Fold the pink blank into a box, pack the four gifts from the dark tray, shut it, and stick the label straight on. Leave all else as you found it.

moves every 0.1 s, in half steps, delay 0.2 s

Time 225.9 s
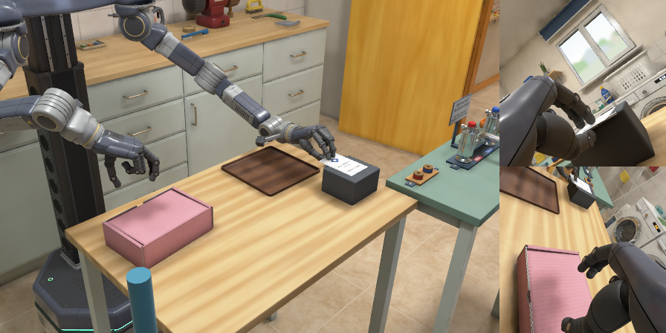C529 R434644496514599504596486525064t515507624i524587625m506586625r491541566l479539559e333619508 L557665565560550438465587536005t515465624i524446626m506443625r490460567l479461559e467638659

Lt499500500m500502500
Lt500493498i498506498m500502499r500500498
Lt501484494i497510496m499506496r500500497l501500497
Lt503478491i496512495m499508495r500500497
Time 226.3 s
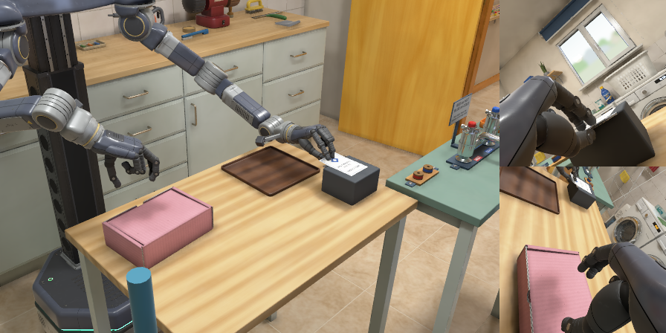C529 R434644496514599504596486525064t515507624i524587625m506586625r491541566l479539559e333619508 L557665565560550438465587536001t515464625i524448626m506447625r490460567l479461559e467638659

Lr500500497
Rt500504500i500496500m500496500 L499500501500500500500t503480492i497514494m500508496r500500497l501500497
Rt500512500i500488500m500488500 L499492501t503481492r500500497
Rt500512500i500488500m500488500 L499484501r500500497
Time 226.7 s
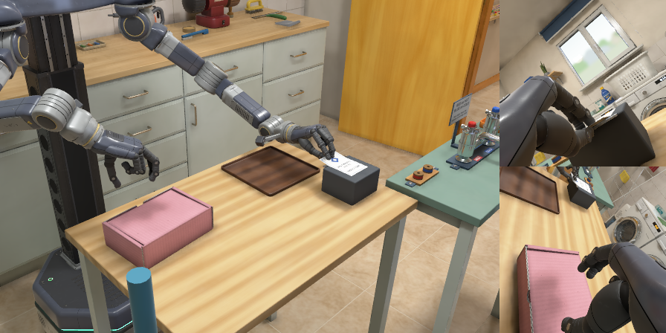C529 R434644496514599504596486525064t515507624i524587625m506586625r491541566l479539559e333619508 L557664565561550438466587536000t515460623i523448626m506448624r490460563l479461556e467638659

Rt500511500i500488500m500488500 L497480500r500500497l500500498
Rt500510500i500488500m500489500 L497474500i494512495
Rt500509500i500495500m500495500 L497460500499500499500
Rt500503500i500495500m500495500 L500448500r499499498l500499499
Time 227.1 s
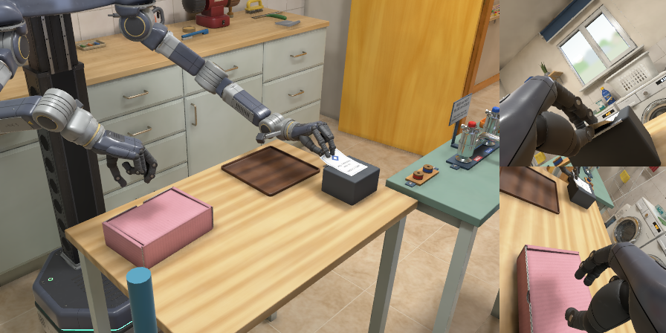C529 R435644496514599504596486525036t515521625i524572625m506571625r491541566l479539559e333619508 L557661565560550438465587536000t516460623i526451625m507449624r491460559l479461553e467638660

Rt500503500 L500440500499500499500t503486494i496510495m499506497
Rt500504499i499496499m500497499 L496436499497500497500t503489496i497509496m499504498l500499499
Rt500502500i500499500m500499500 L479440496497500497500r500499499l500499499
L458448491497500497500
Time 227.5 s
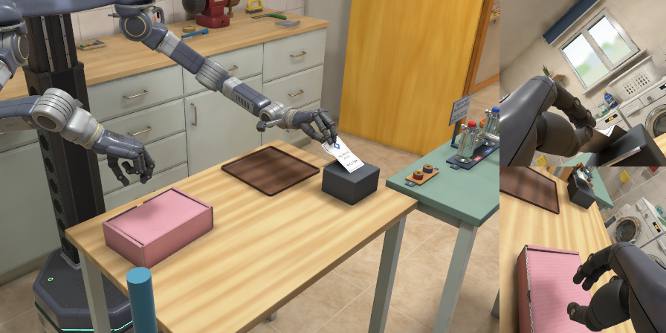C529 R434644496514599504596486525023t515527625i524565626m506565625r491541566l479539559e333619508 L557650564561548437466587535000t514459623i523450625m507449624r490459557l479460552e467637663

L428468487r500498499l500499499
L407486485499498499500
L397494483
L394498483499498499500t504488496m499505498
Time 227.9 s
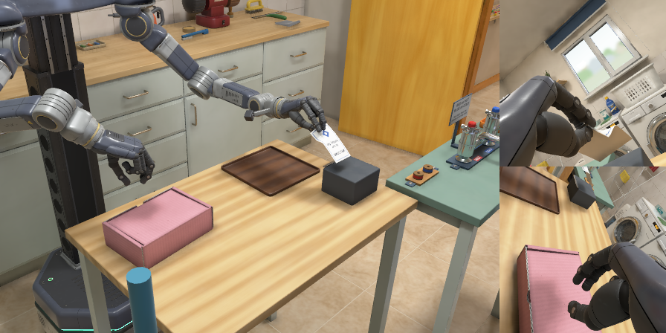C529 R434644496514599504596486525021t515529625i524565626m506564625r491541566l479539559e333619508 L546641562562547437467588533000t514459623i523450625m506449624r490458556l478459551e460645664

L395498485t504489496
L401500485499498499500t504486495i497510496
L421500488t504489496i498509497m500504498
L442502492t504488496m500504498
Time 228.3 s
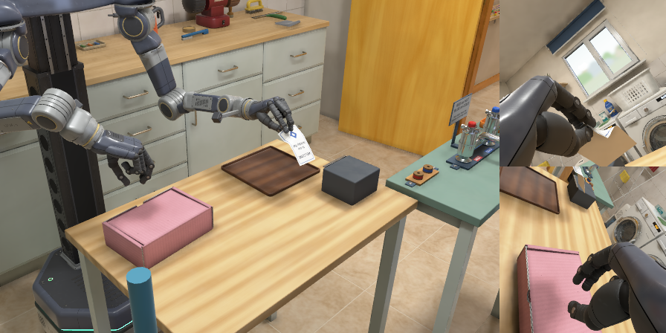C529 R434644496514599504596486525021t515529625i524565626m506564625r491541566l479539559e333619508 L523640558563546438467589532000t514459623i523450625m505449624r490457556l478458551e435661655

L453498495m500505498
L453498495497500500500
L459498495
L468498495
